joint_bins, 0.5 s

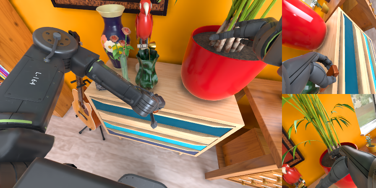R joints -48 124 79 139 48 -75 160, 485 -119 1250, 66 64 -38, 71 -70 6, 81, tips 13 -10 103, 18 89 104, 3 90 105, -11 90 102, -24 88 86. L joints 101 25 -124 124 34 -61 72, 454 31 886, 23 25 -94, -72 69 0, 21, tips 12 -21 104, 24 -54 105, 10 -56 105, -8 -33 50, -18 -33 45. Torso joints 706. Camera 129 18 1372, 63 16 -76, 24 -97 0

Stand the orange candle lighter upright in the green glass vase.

128 128 128 127 129 128 128 255 128 128 128 128 128 128 128 128 128 128 128 128 128 128 128 140 119 138 138 146 116 134 19 129 128 128 128 128 128 128 129 128 128 128 127 128 127 128 127
